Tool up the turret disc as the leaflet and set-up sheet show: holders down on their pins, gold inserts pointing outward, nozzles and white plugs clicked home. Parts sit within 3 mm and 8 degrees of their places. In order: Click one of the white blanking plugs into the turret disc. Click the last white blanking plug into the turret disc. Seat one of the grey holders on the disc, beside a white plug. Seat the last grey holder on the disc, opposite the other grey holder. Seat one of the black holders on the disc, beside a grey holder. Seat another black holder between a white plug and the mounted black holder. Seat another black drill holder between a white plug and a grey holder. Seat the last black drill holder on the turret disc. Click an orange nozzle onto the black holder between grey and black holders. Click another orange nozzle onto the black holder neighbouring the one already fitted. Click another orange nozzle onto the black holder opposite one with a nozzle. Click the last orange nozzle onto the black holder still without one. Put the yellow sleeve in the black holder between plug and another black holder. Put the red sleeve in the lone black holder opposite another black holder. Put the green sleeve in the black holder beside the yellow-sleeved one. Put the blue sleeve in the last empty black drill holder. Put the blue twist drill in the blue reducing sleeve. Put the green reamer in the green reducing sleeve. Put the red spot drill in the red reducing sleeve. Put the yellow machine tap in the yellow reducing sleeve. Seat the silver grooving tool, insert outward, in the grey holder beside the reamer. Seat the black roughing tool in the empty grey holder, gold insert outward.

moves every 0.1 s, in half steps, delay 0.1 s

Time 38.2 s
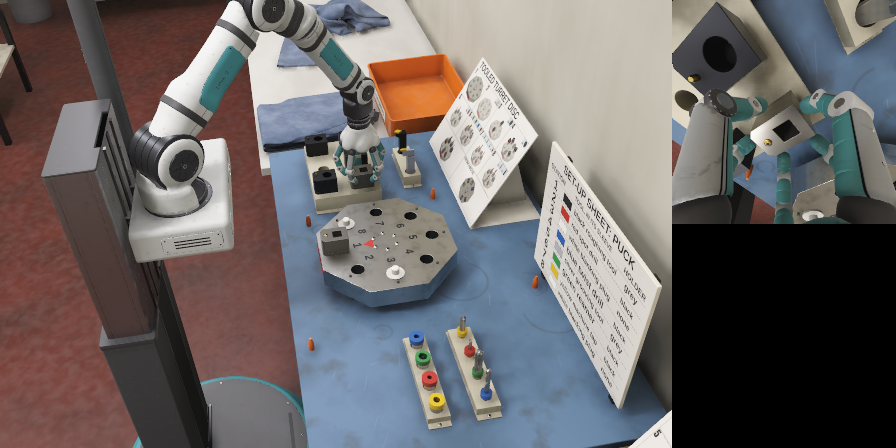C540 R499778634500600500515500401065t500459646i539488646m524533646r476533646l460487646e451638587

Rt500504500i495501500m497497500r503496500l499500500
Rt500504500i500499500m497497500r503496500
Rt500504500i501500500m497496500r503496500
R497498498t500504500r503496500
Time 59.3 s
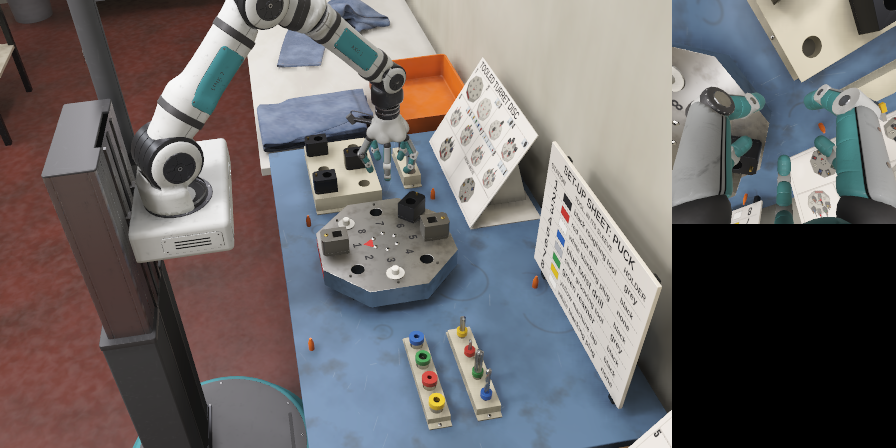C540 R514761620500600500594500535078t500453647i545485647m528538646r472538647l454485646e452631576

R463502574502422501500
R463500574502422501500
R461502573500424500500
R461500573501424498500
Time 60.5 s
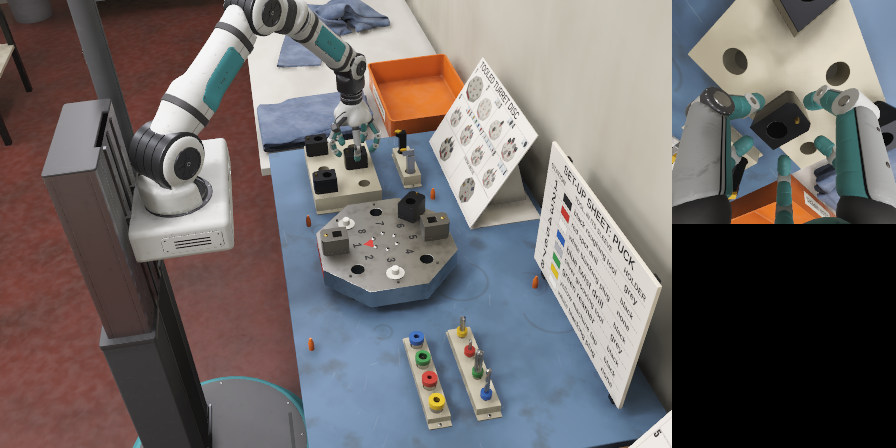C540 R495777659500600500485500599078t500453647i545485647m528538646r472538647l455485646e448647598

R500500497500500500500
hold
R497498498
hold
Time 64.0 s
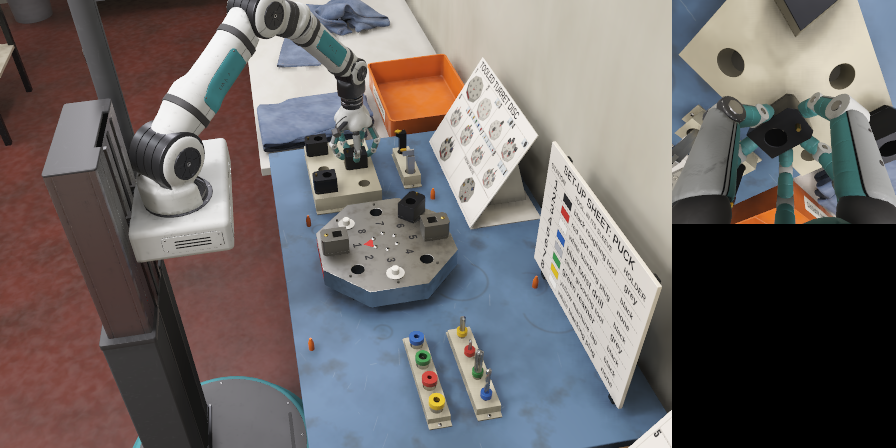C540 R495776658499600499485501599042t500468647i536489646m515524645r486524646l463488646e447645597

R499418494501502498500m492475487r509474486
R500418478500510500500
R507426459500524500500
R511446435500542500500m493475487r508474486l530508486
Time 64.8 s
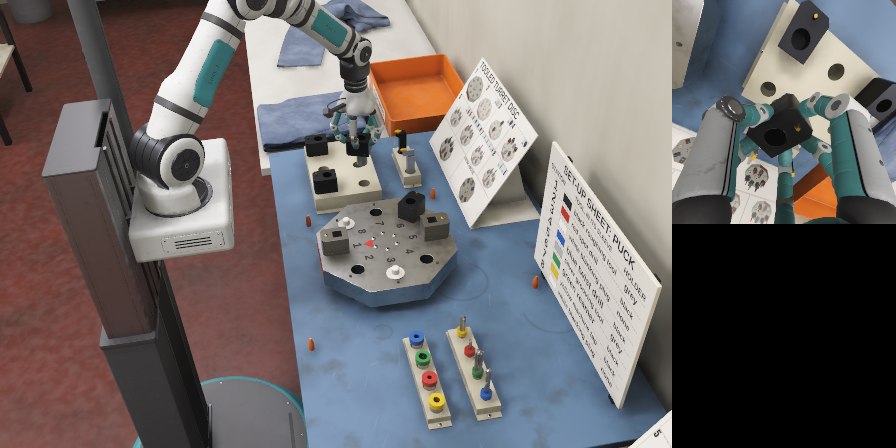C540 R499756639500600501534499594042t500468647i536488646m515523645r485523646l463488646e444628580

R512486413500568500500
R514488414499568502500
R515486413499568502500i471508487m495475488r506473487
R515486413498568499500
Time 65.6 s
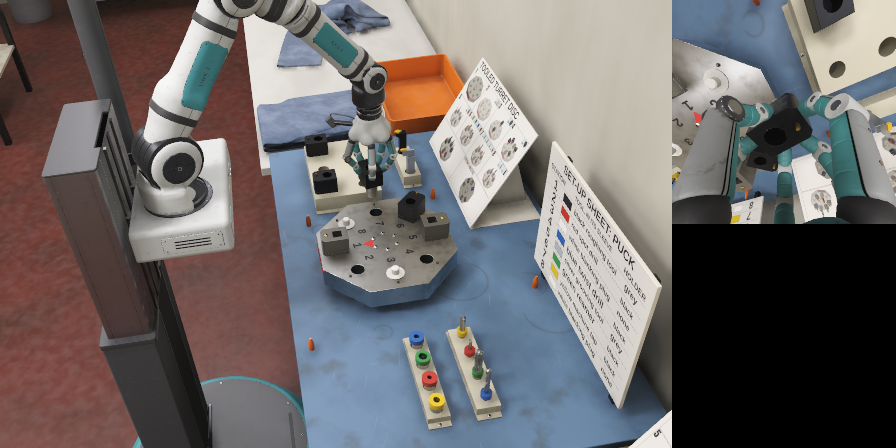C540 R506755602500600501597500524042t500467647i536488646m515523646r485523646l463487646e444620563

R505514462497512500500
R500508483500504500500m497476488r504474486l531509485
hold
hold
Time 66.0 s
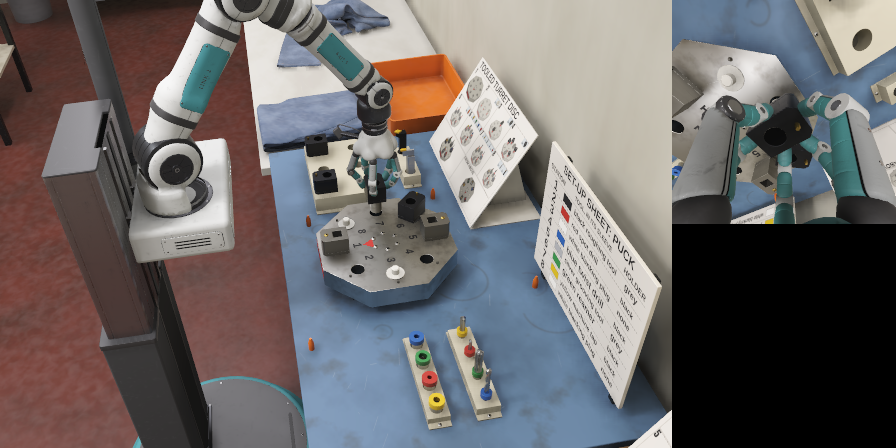C540 R508758595500600500599500515042t500467647i536488646m515523646r485523646l463487646e446621562

Rm498476489r503473487
R498494496
R500496497
R500498497499498502500
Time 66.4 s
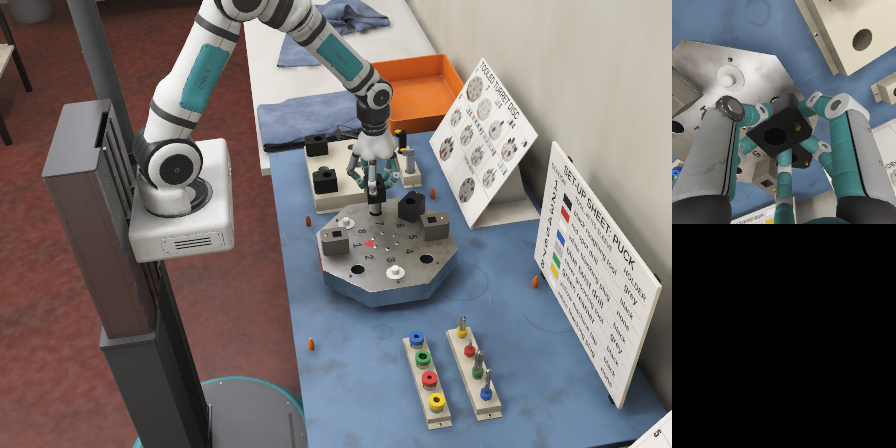C540 R508758595500600500599500515042t500467647i536488646m515523646r485522646l463487646e446621562

R500500497t500524488m499476489r502473487
R498502496
R498502496
R498504499
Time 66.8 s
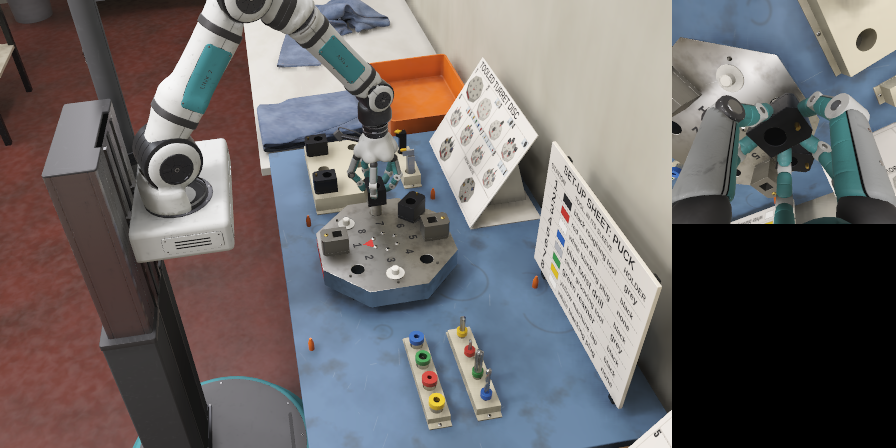C540 R508760594499600500599501516042t500467647i536488646m515523646r485522646l463487646e447622563

R498506496m500476489r501474487
R500504497
R498502496
R497502498
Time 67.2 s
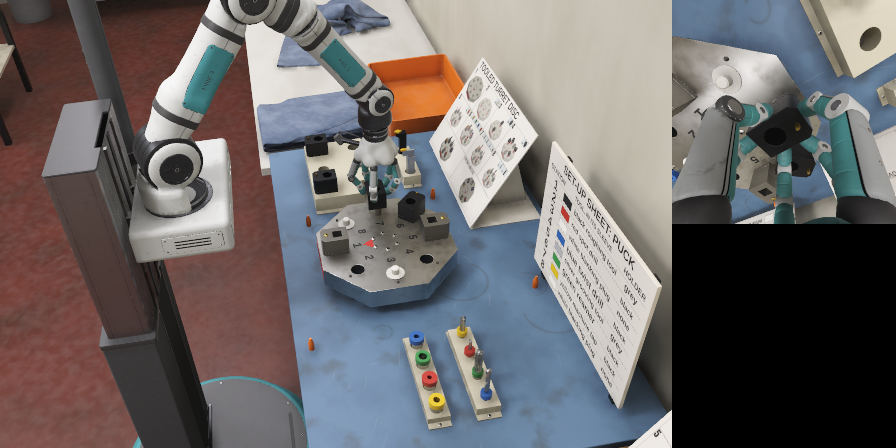C540 R508763594499600500599501516042t500467647i536488646m516522646r485522646l463487646e449623563

R497502498i470508485
R500504497
R500504497
R498504496
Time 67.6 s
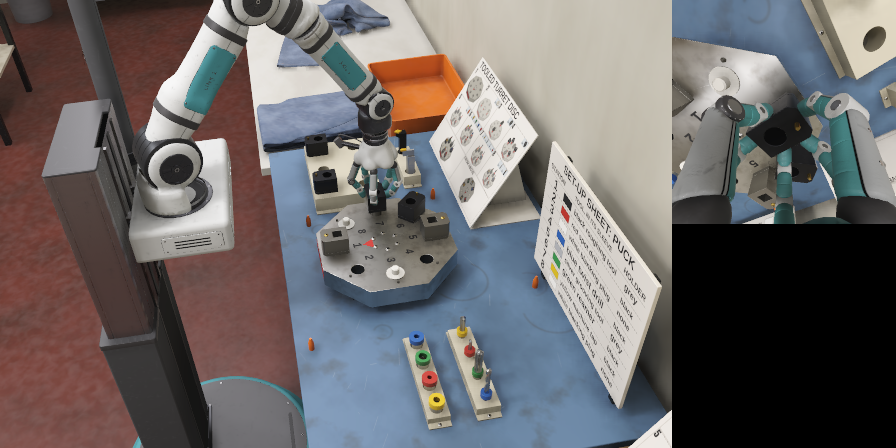C540 R508765594499600500599501516042t500467647i536488646m516522646r485522646l463487646e451624564

R497502498
R497502498m500477490r501474488l532508485
R500502497
R500502497
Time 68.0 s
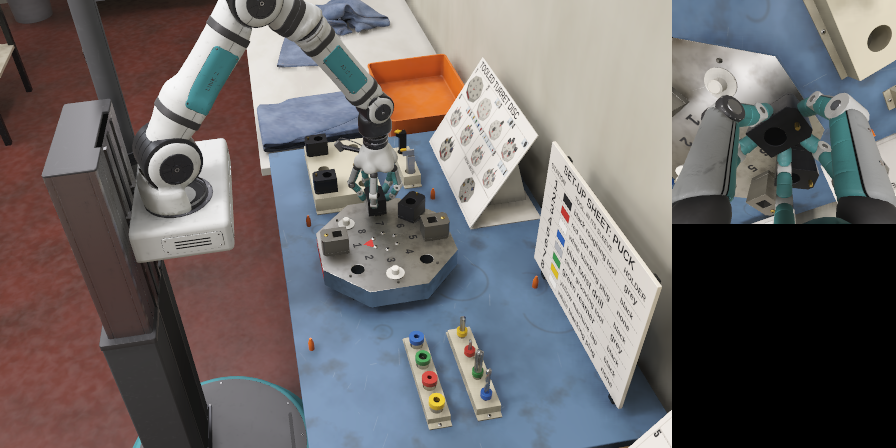C540 R508768594499600500599501516042t500467647i536487646m516522646r485522646l463487646e452625565

R498504496
R497504498
hold
Rr501475488l531507486
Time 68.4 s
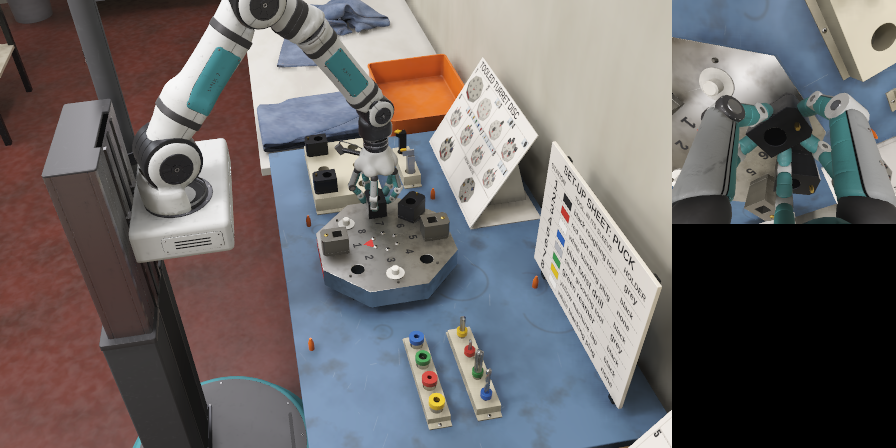C540 R508769594499600500599501516042t500467647i536488646m516522646r485522646l463487646e453626565

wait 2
R498502496t500513495i484504494m498489496r503488495l517504494
Rt500499500i499500500m500499500r500499500l501500500
R497500498i501500500m501500500r499500500l499500500
Rm501500500r499500500
R497500498t500500499m501500500r499500500
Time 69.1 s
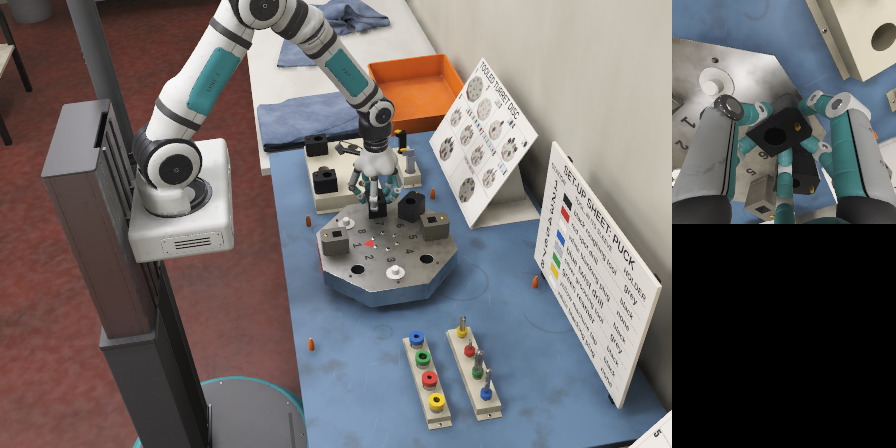C540 R508769594499600500599501516046t500465647i538487646m516524646r485524646l461486646e453626565

R497494498t500499500i500499500m502500500r499500500l500499500
R496478499t500495500i504498500m504504500r496504500l496498500
R493462507501504498500t500491500i509497500m510511500r490511500l491497500
R481458531501510498500t500489500i512497500m512515500r487515500l487497500
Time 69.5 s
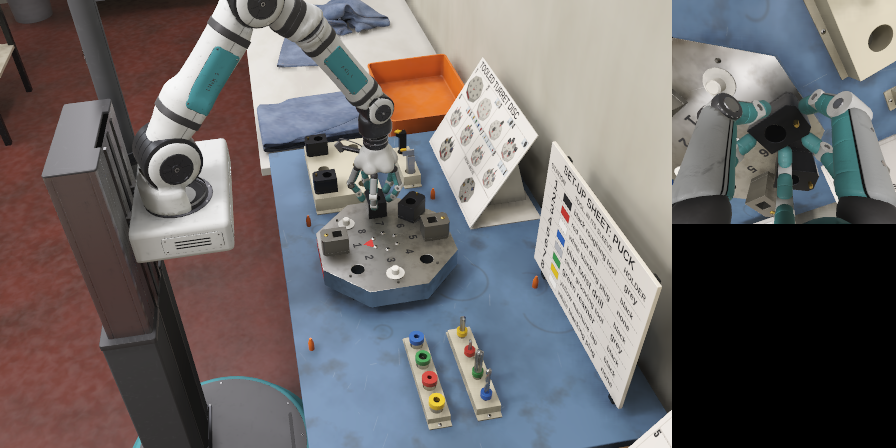C540 R507766595500600500599500515056t500460647i541486646m520528646r481528646l457485647e450624564

R471464555500520500500t500493500i508498500m508511500r491511500l492499500
R459480579500536500500i503500500m504505500r496505500l497500500
R452496593500550500500i499501500l501501500
R448506598500558500500l503501500
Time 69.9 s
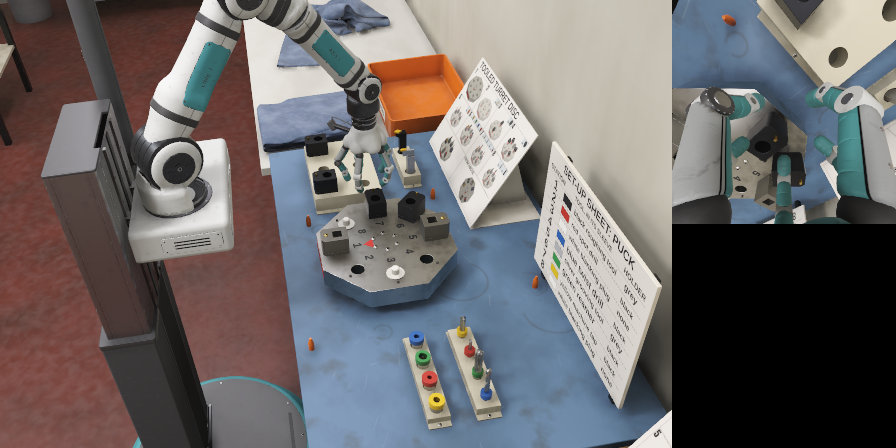C540 R499761611500600500599500490078t500453647i548484646m528538646r472538646l450484647e444623571

R451508598500562500500i497501500l503501500
R450508597502564501500l503501500
R450510597502564501500l503501500
R450510597503564500500l503501500
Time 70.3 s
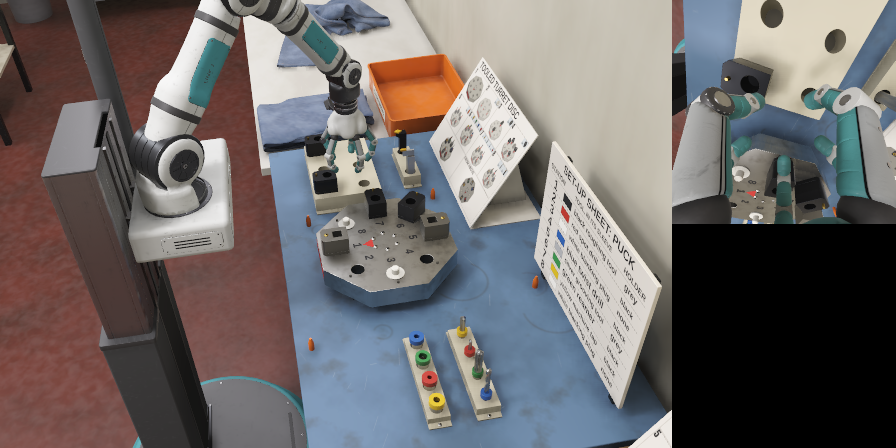C540 R488764633500600499584500446078t500453647i546485646m528538646r472538646l453485647e441627582

R450508597503564500500
R450508597502564501500
R448508598500564500500
R448510598501562498500
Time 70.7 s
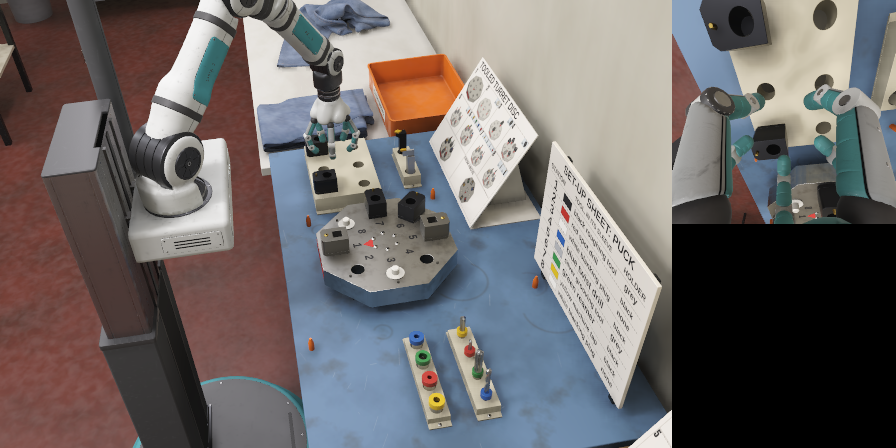C540 R477766655500600499549499413078t500453647i545485646m528538646r472538646l455485647e437633593

R450514597503558500500
R456528584503544500500
R465540568500528500500
R478544538502514501500
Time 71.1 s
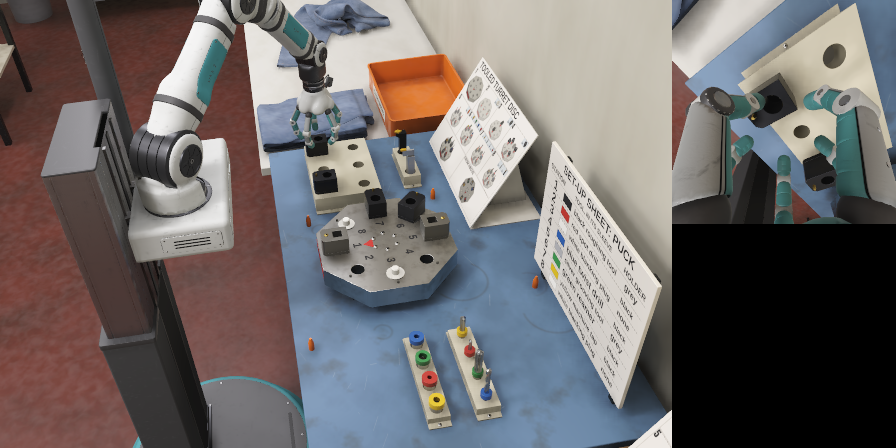C540 R468772673500600499518499402078t500453647i545485646m528538646r472538646l455485647e434643604

R490538515503506500500
R497520500
hold
hold
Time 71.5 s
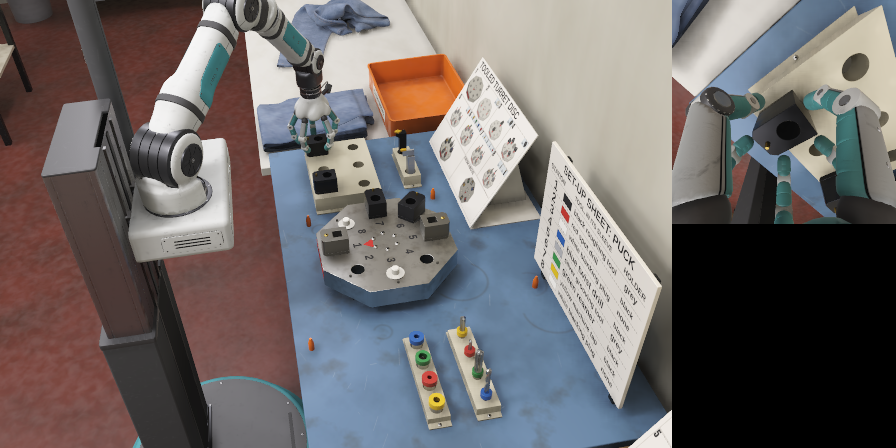C540 R467778676500600500515500401078t500453647i545485646m528538646r472538646l455485647e434647607

hold
R500500497t500502500i499500500m499499500r501499500l502501500
Rt500506500i496501500m497496500r503496500l505502500
R500498497
Rt500506500i496502500m497496500r503496500l505501500
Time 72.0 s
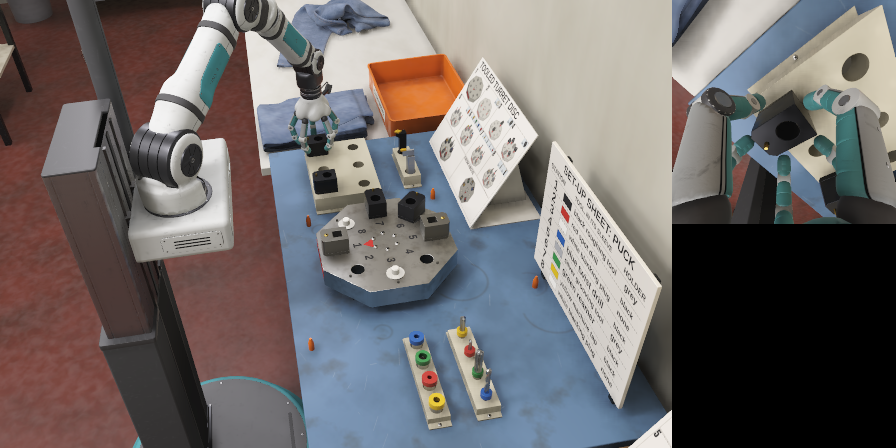C540 R467778676500600500515500401072t500457647i544486646m526536646r474536646l458486647e434647607

Rt500506500i496502500m497496500r503496500l505501500
Rt500506500i496501500l505501500
Rt500506500i496501500m497496500r503496500l505502500
Rt500506500i496501500m497496500r503496500l500500499
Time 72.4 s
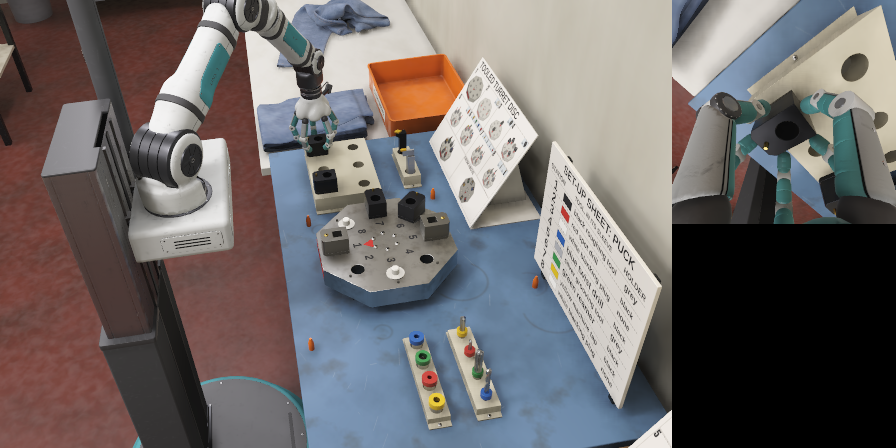C540 R467778676500600500515500401061t500464647i539487646m523532646r477532646l462487647e434647607

Rt500506499i501500500l500500499
Rt500500499m497497500r503496500
Ri501499500m497497500r503496500
Rm497496500l500500501
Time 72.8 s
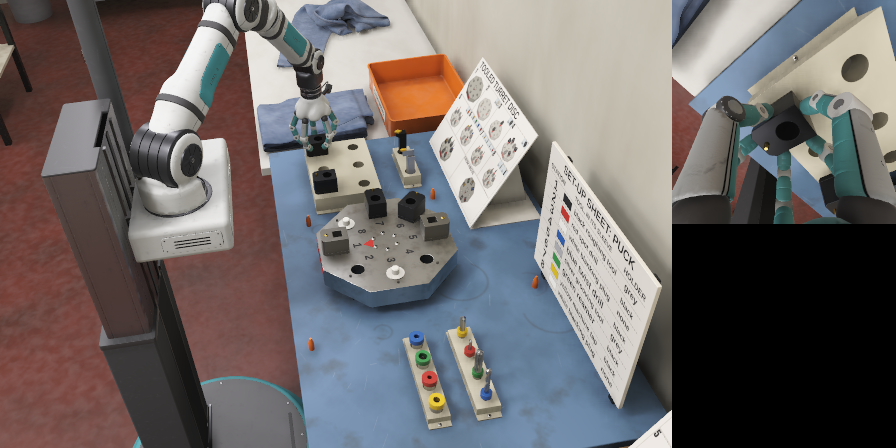C540 R467778676500600500515500401052t500466647i540488647m520528646r480528646l461488646e434647607

Rm498496500r503496500
R500498497m498496500r503496500
R500498497m500499500r500499500l501500499
Rt500508498i488504497m494491496r506491496l513504496
Rt500517493i477508491m487482489r512483489l524508490
Rt500522490i471510487m483476484r517476484l530510486
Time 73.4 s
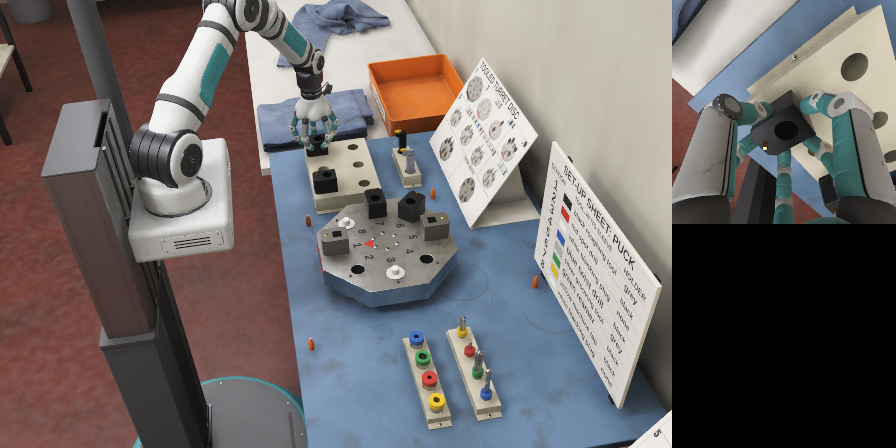C540 R467778675500600500515500401046t500466646i537488646m517524646r483524646l463488646e434647607

Ri472508487m485477485r515477485
Rm488478486r512478486l529508487
Ri473507488m489478487r510478487
hold
hold
Rm490477487r509477487l529507487
hold
R498494499
Rt500521490m491477487r508477487
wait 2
R500474500i472507487m492476487r507477487
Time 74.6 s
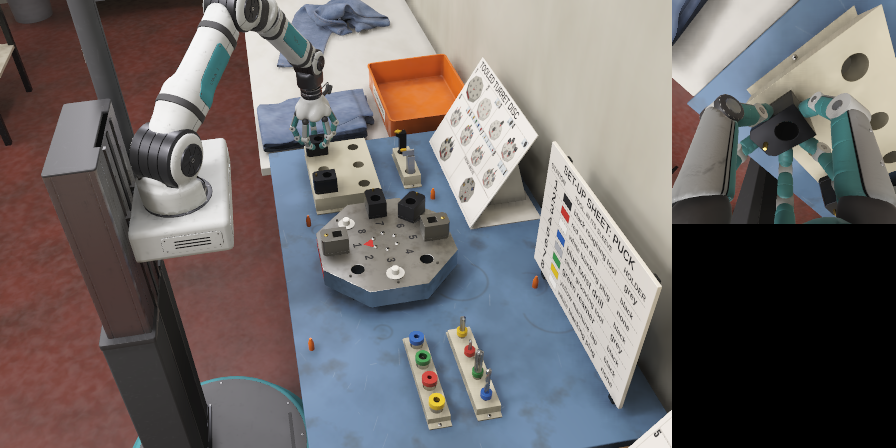C540 R467778675500600500515500401041t500467646i536489646m514523645r486523645l464489646e434647607

R500452500
R498434499
R500420490m493477488r506477488
R504418466500498500500
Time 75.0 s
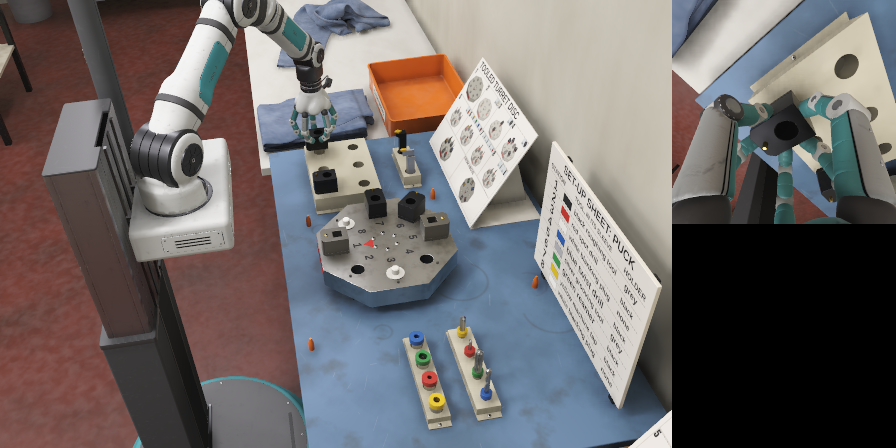C540 R467770676500600500515500401041t500467646i536488646m514522645r486522645l464488646e433640603

R510424436500496500500
R514438403500492500500i472507487m494477488
R521448383500486500500
R522460371500482500500
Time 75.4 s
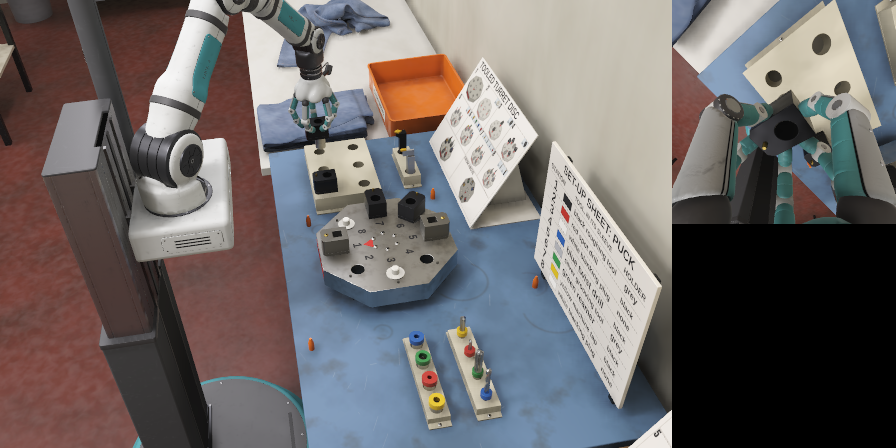C540 R470756660500600500520500402041t500467646i536488646m514522645r486522645l464488646e431626588

R522468371500478500500m495477488r505477488l529508486
R522472371499476502500
R523472370497476500500
R523474370498476499500m496477489r504477489
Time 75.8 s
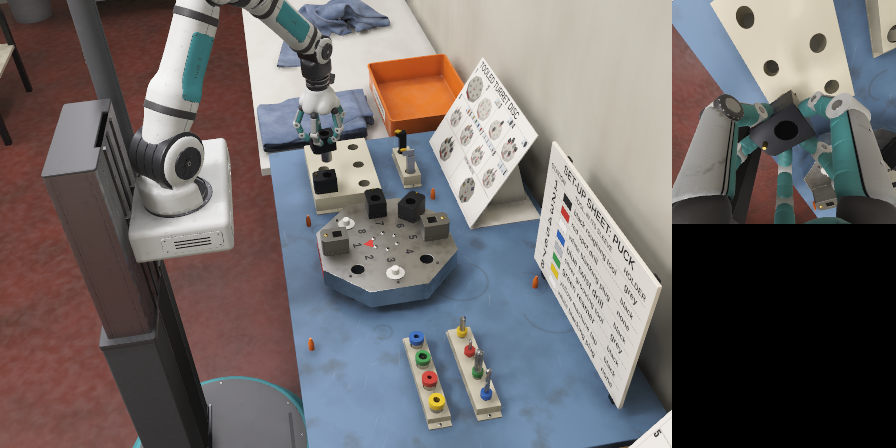C540 R476751632500600501536501407041t500466646i536488646m514522645r486522645l464488646e429616572

R523474370500476500500
R523474370500476500500
R523474370498476499500
R523474370498476499500i471507487m497477489r503477489
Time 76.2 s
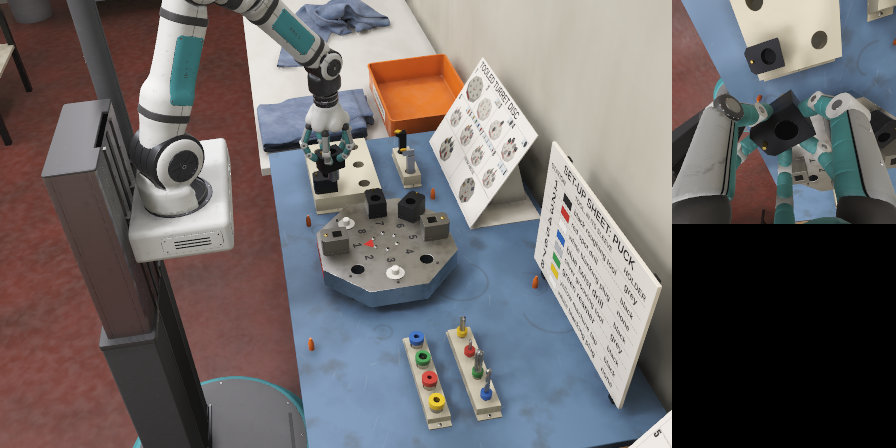C540 R481746605500600501552501415041t500466646i536488646m514522645r486522645l464488646e425610557

R523472370497476500500
R523472370497476500500
R524474368498476499500r502477489l530508486
R524480368500476500500
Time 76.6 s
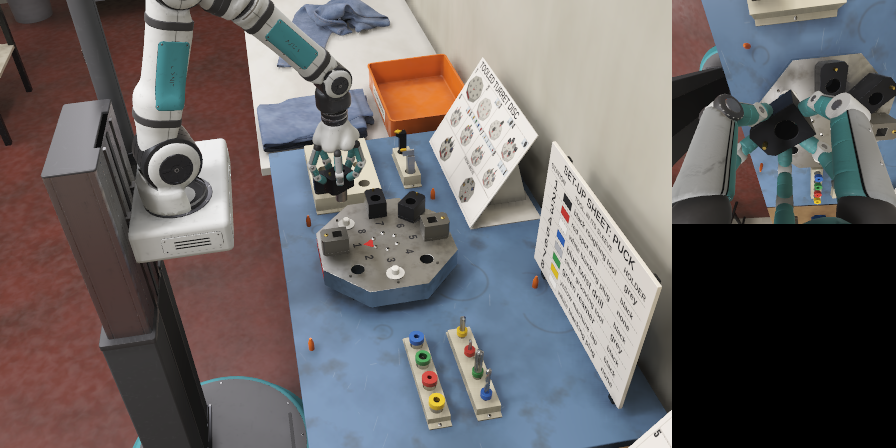C540 R487742577500600500566500425041t500466646i536488646m515522645r486522645l464488646e420608546

R523486370500476500500
R523502377498480499500i471507486m498477489r501477490
R520522387497484500500
R516546411497488500500
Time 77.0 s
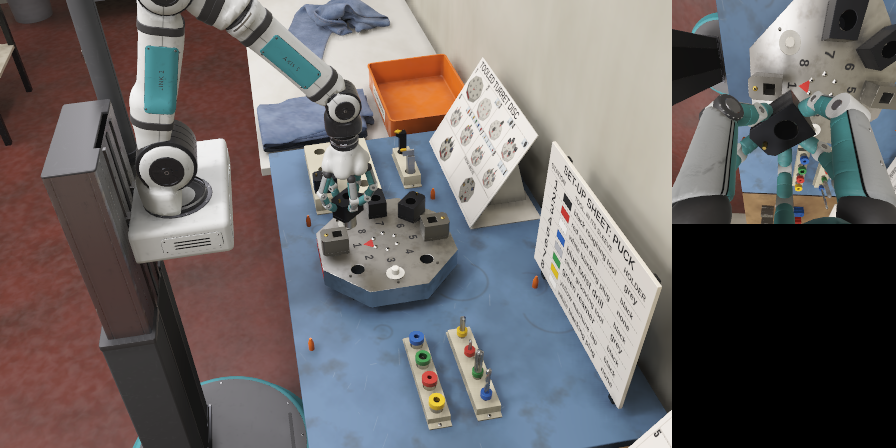C540 R492743550500600501577501437042t500466646i536488646m515522645r485522645l464488646e422608541

R512562438498492499500
R507558466498496499500t500522489m499477490r500477490
R502544487
R500520497
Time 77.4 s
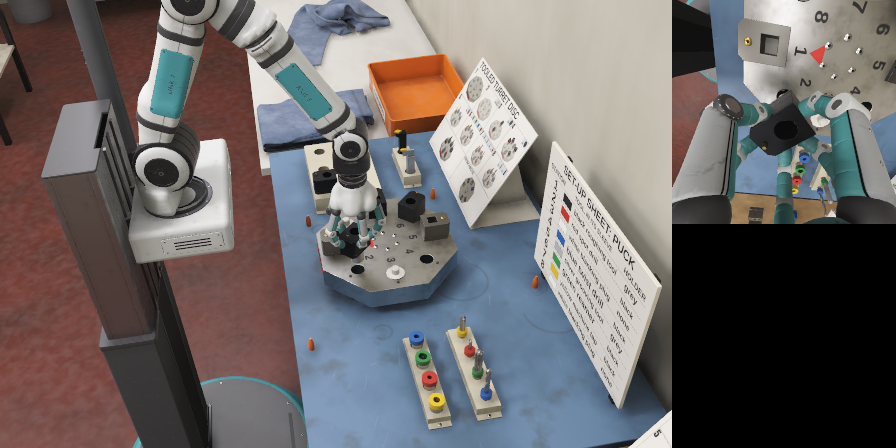C540 R495756539500600500581500441042t500466646i536488646m515522645r485522645l464488646e434612539

R498502499
hold
hold
Rt500523489i470507486m500477490r499477491
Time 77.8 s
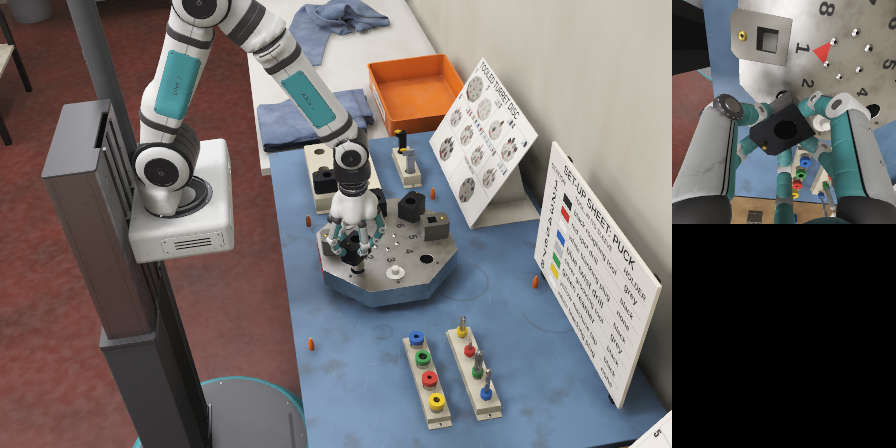C540 R494758538500600500581500441042t500466646i536488646m515522645r485522645l464488646e436612539

hold
R498494499
R498494499
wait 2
R498494499
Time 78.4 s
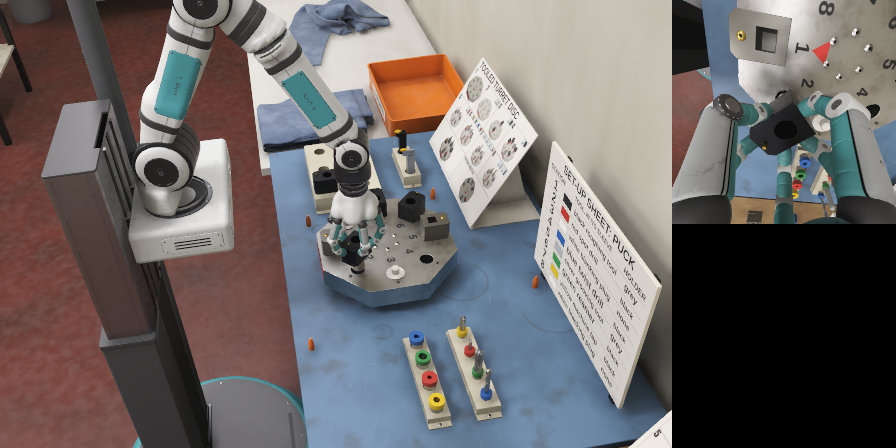C540 R495758539500600500581500441042t500466646i536488646m515522645r485522645l464488646e436612539

R497498498502498501500
R498500496
R498502496502500501500m501478491r499478491l531507486
R497502498
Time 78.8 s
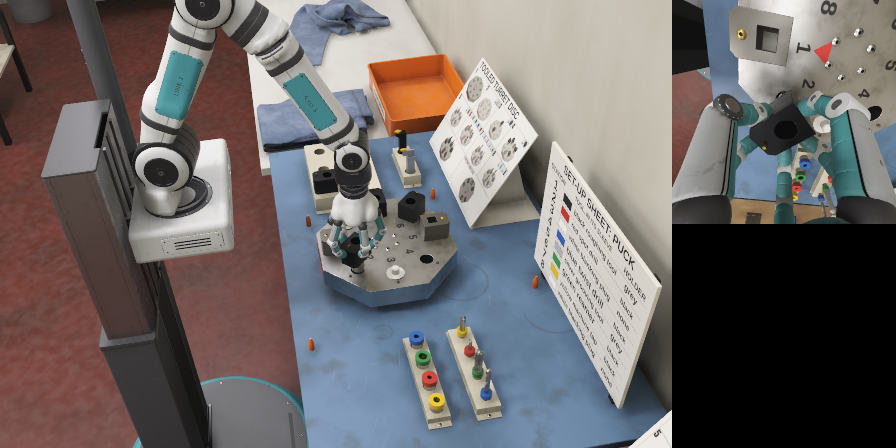C540 R495760538500600501581501441042t500466646i536488646m515522645r485522645l464488646e437613538

R496502499
R498502499
R498504499
R498502499
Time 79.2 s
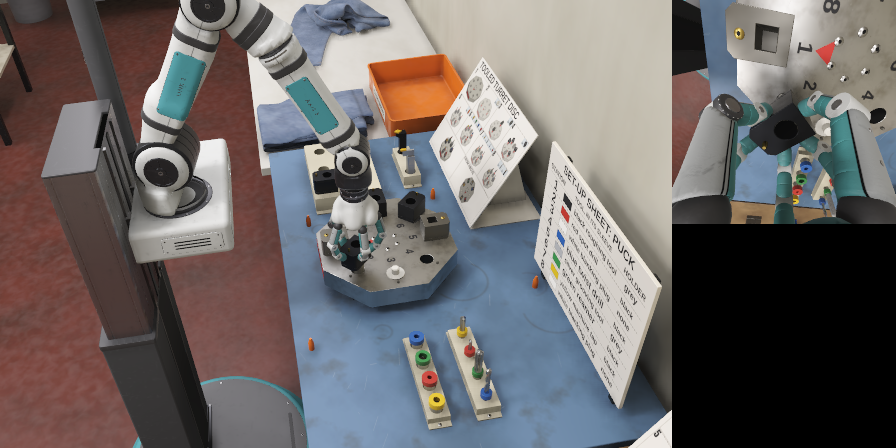C540 R494762538499600501581501441042t500466646i536488646m515522645r485522645l464488646e440614538

R498502499
R498502499
R498502499i469506485
R497502498
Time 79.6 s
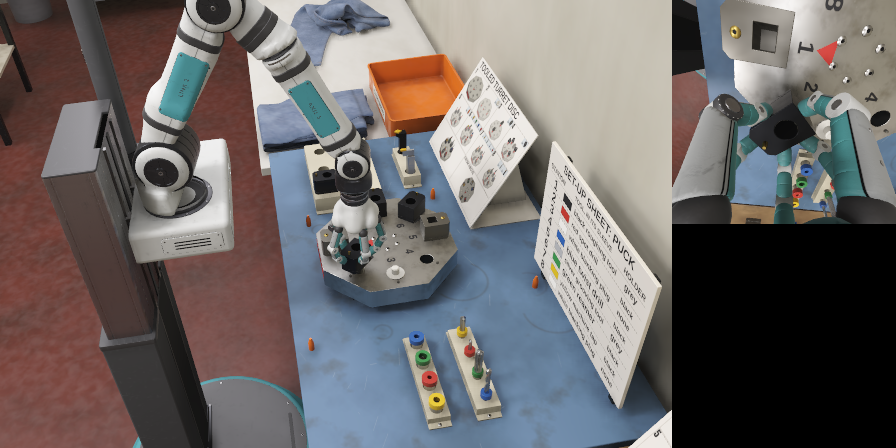C540 R495764538499600501581501441042t500466646i536488646m515522645r485522645l464488646e442615538

R497504498
R498504499
R498502499
R498502499
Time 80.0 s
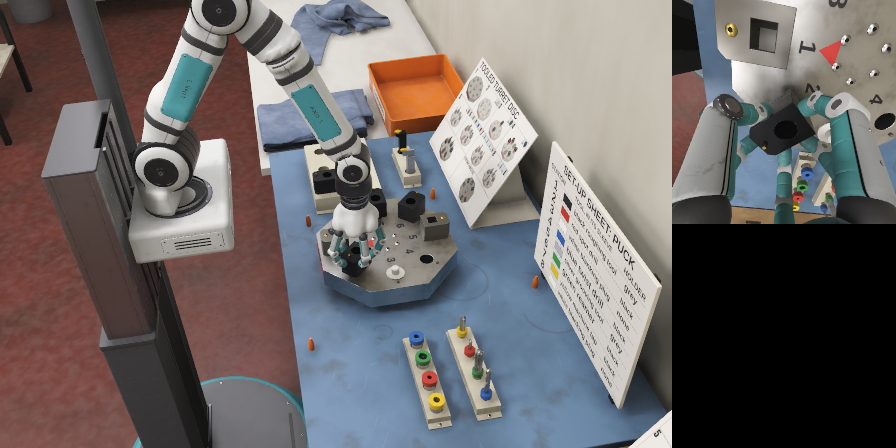C540 R495767538499600501581501441042t500466646i536487646m515522645r485522645l464488646e444616538

R498502499
R498502499
R498502499
R498502499
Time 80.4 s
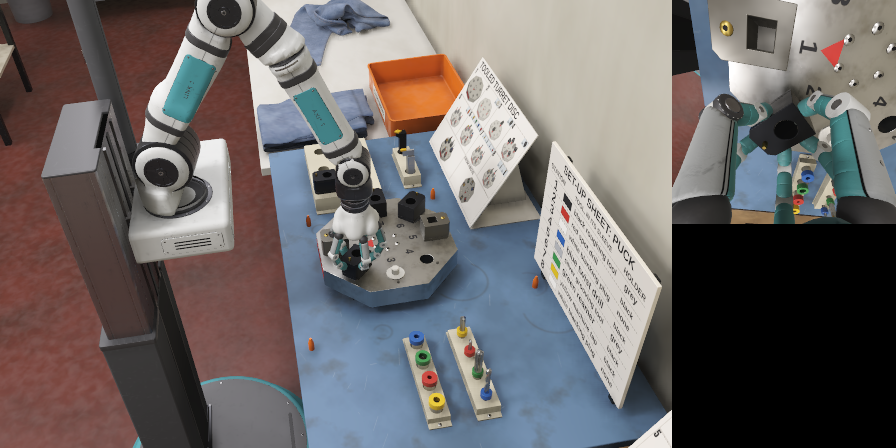C540 R494769538499600501581501441042t500466646i536487646m515522645r485522645l464488646e446617538

R498502499
R498500499t500523488m501479491r498479491l531506485
hold
hold
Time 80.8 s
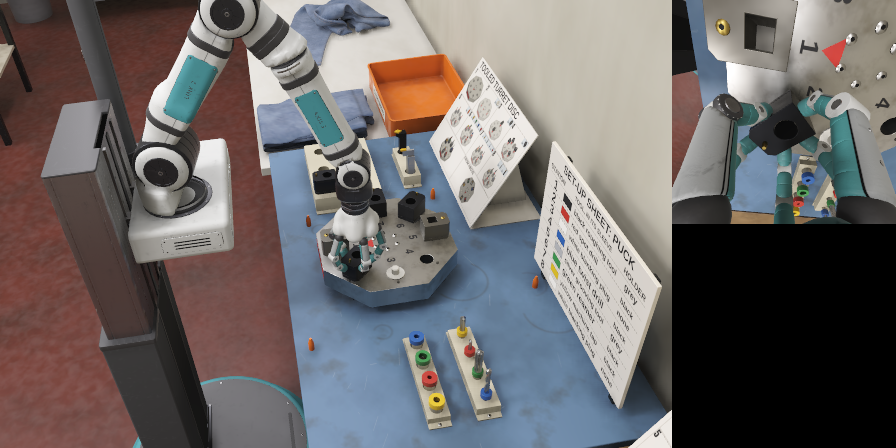C540 R495770538499600501581501441041t500466646i536487646m515521645r485521645l464487646e447617538

R497504498t500513495i484503494m498491496r502491496l517503494
R497502498t500500501i499500500m500500501r500500501l500501500
Ri501500500m501501500r499501500l499500500
R498500499t500499500
Rm501500500r499500500l500499500
R496496499t500500499i501500500m502501500r498501500
R496478502t500496499i504499500m504504500r496504500l496499500
R495462511t500491500i509497501m510512501r490512501l491498500
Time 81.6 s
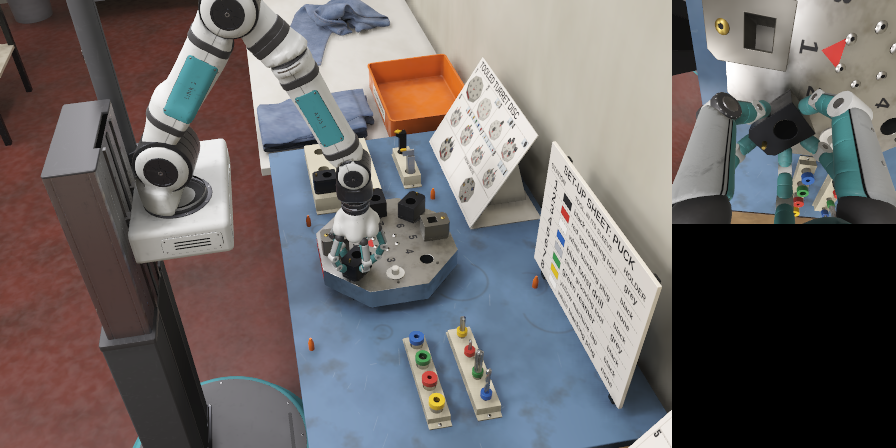C540 R494769538499600501581501441047t500463646i539487646m516524646r484524646l461486646e445617538

R489454536500504500500t500490501i510497501m512515501r487516501l488497500
R483460563500510500500i506498501m509511501r491511501l492498500
R479476593500518500500i502500500l498500500
R475492612500526500500i499501500l502501500
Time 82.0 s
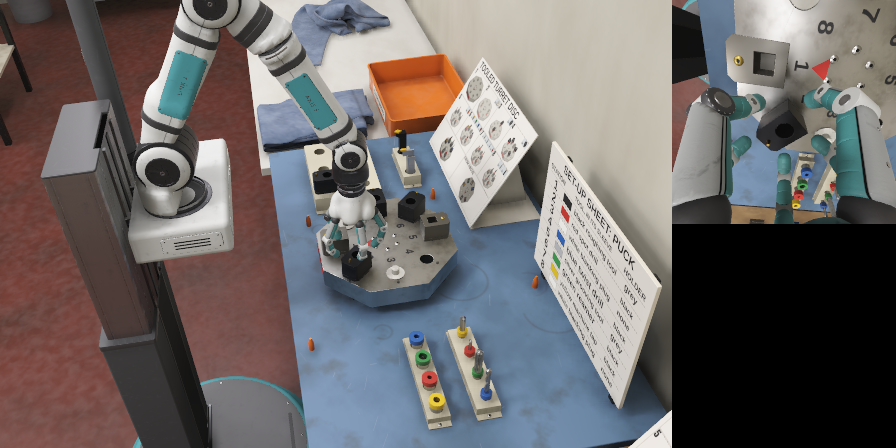C540 R492761549500600500578501437077t500453647i548484647m527537646r473538646l451484647e437613544

R472500620500532500500i498501500l504501500
R472502620502534501500i497501500l504501500
R472502620502532501500
R472504620503532500500
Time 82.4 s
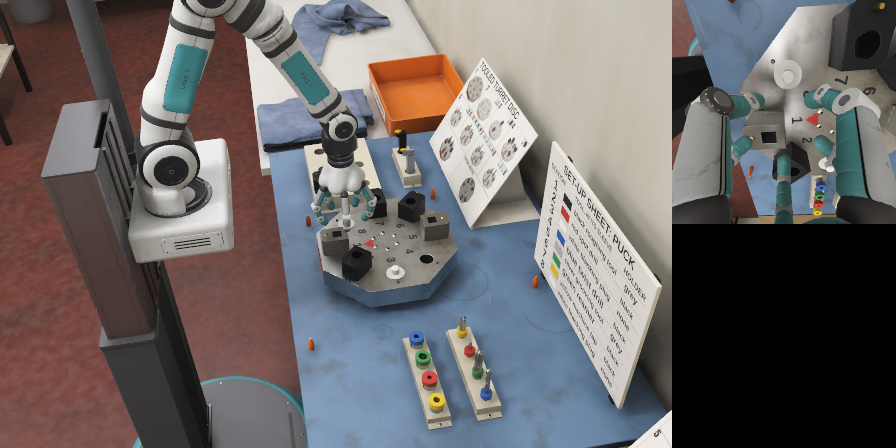C540 R486761574499600499561500421078t500453647i546485647m528538647r473538646l454485647e435613554

R473504623503534500500
R471502621502534501500
R474502621502534501500
R475504619503534500500
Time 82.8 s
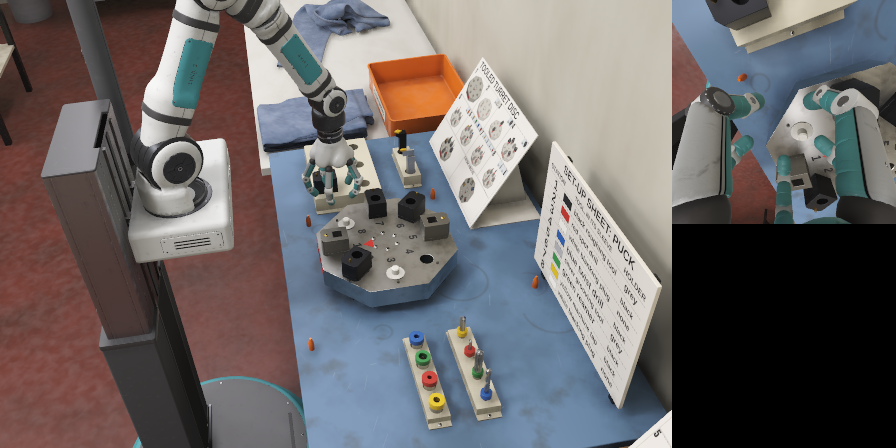C540 R480762601500600499540499408078t500453647i545485647m528538647r473538646l455485647e434616566

R473512615503532500500
R474524607503526500500
R483546581502520501500
R488562552502512501500
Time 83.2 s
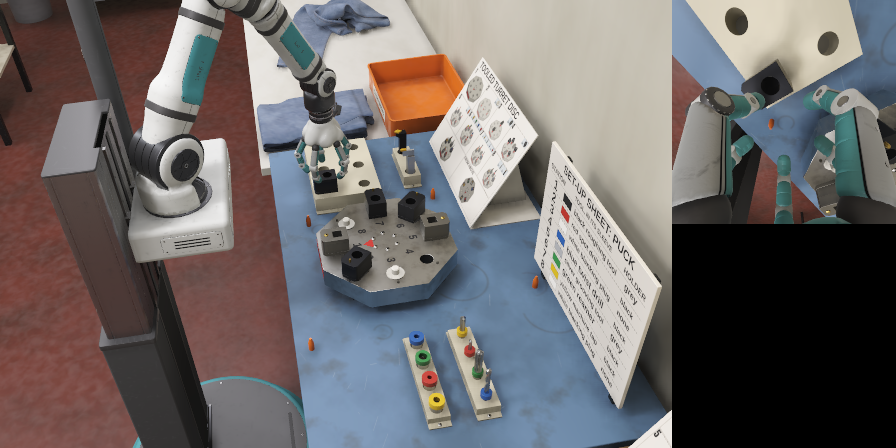C540 R475766625500600499519499402078t500453647i545485647m528538647r473538646l455485647e436623580

R494560525503506500500
R498544506
R498522499
hold
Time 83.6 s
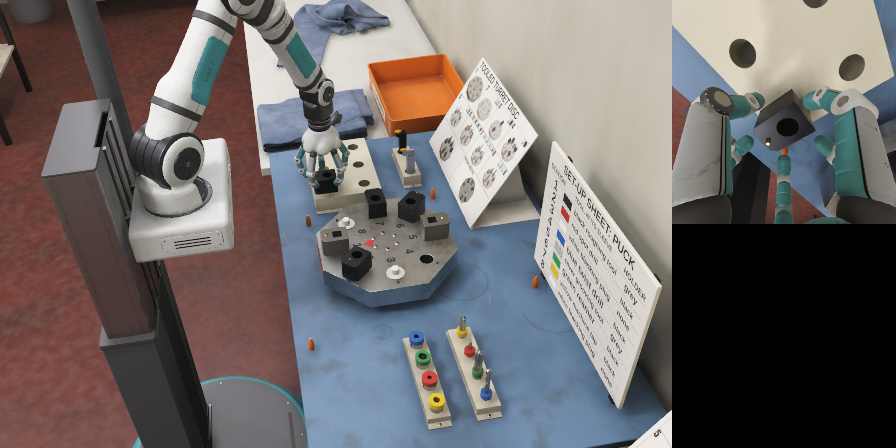C540 R474777630500600500515500401078t500453647i545485647m528538647r473538646l455485647e439629586

R497500498500500500500
hold
R500498497t500503500i498501500m499499500r501499500l502501500
Rt500506500i495502500m497496500r503496500l505502500
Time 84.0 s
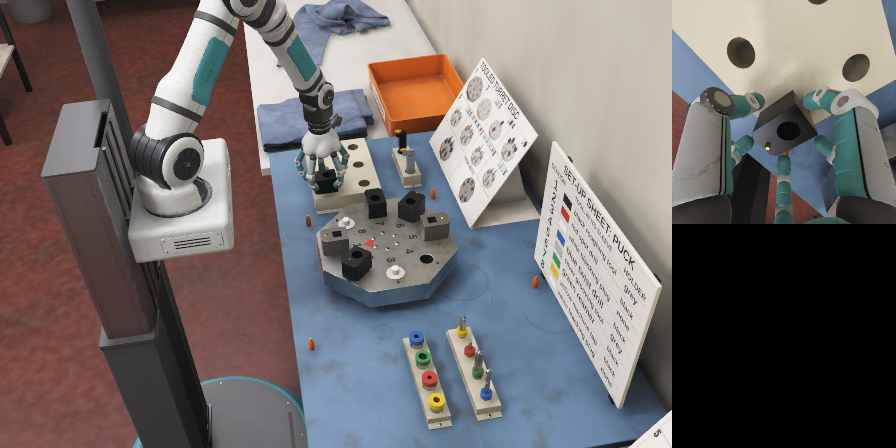C540 R474778630500600500515500401078t500453647i545485647m528538647r473538646l455485647e440629587

Ri495502500
R498498496t500506500i494502500m497496500r503496500l505501500
Rt500506500i494502500m497496500r503496500l505501500
R500498497t500506500i494502500m497496500r503496500l505501500
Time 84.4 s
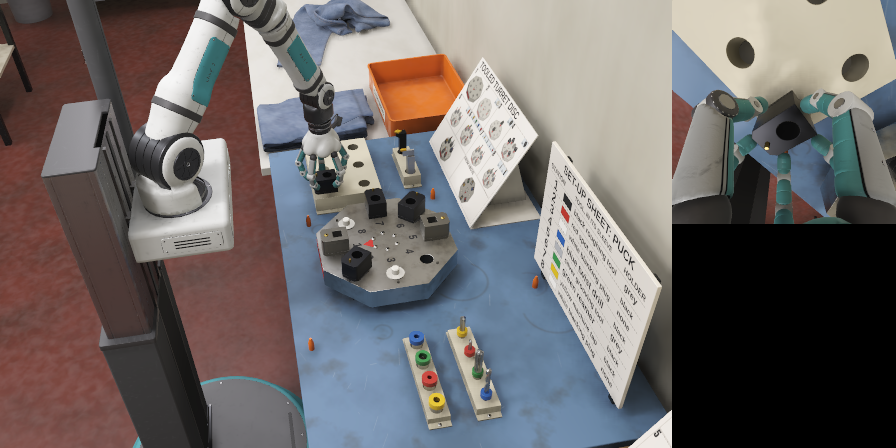C540 R474778630500600500515500401067t500460647i539487647m525534646r476534646l460487647e440629586

Rt500506499i499500499m497496500r503496500l505502500
Rt500506500i500500499m497496500r503496500l500501500
Rt500506500m497496500r503496500l500500499
Rt500500499m497496500r503496500
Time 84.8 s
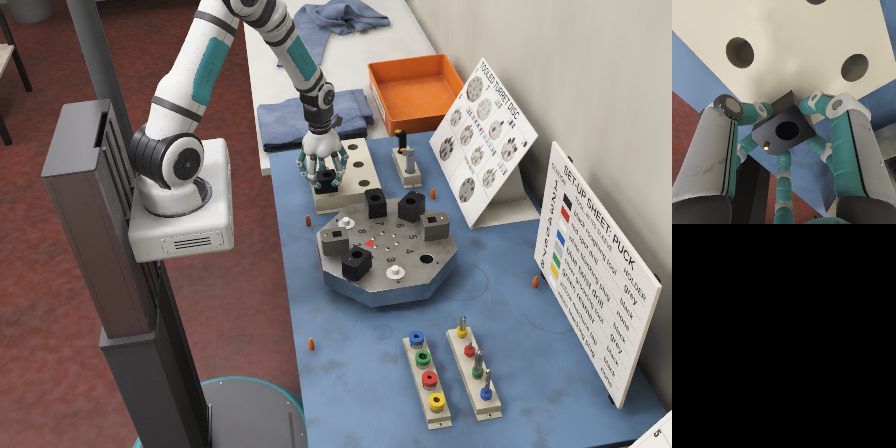C540 R474778630500600500515500401054t500467647i539487647m521529646r479529646l462488647e440629586

Rt500499499m497496500r503496500
Rm497496500r503496500
Rm497496500r503496500
Rt500504499i494502498m497496498r503495498l506502499
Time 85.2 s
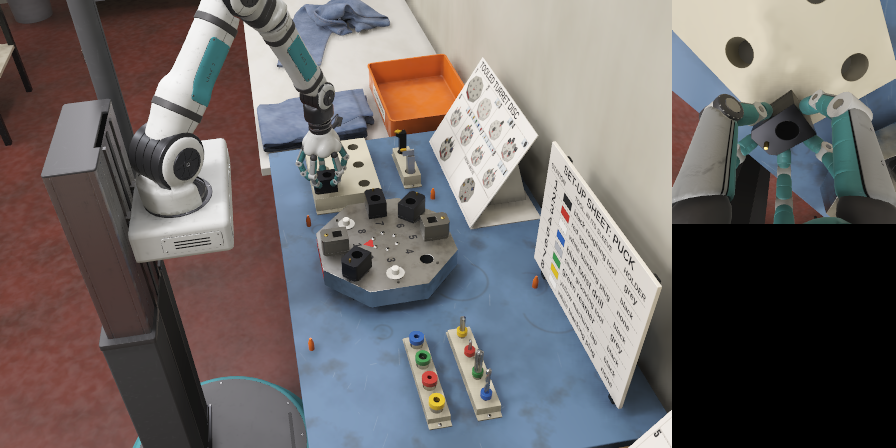C540 R474778630500600500515500401048t500465646i539487646m518525647r482525647l462488646e440629586

Rt500513495i482506493m491487492r509487492l517506494
Rt500521491i472509488m485478486r515478486l527509489
Rt500521490i470509487m485477485r515477485l529509487
Rm487477486l528508487
Rr512477487
Rm489477487r511477487l528507488
